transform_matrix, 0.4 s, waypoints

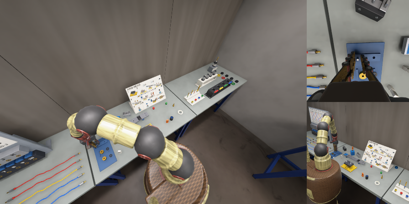R 538 418 892, 1 0 -100, 1 -100 0, 18. Base. Camera 42 156 1820, 52 -35 -78, -55 -84 1
matrix: 1.000 0.008 0.006 0.538 0.008 -1.000 -0.003 0.418 0.006 0.003 -1.000 0.892; gripper: 0.018
base: 0.000 0.000 0.000

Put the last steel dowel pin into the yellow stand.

matrix: 1.000 0.007 0.005 0.538 0.007 -1.000 -0.003 0.419 0.005 0.003 -1.000 0.892; gripper: 0.000
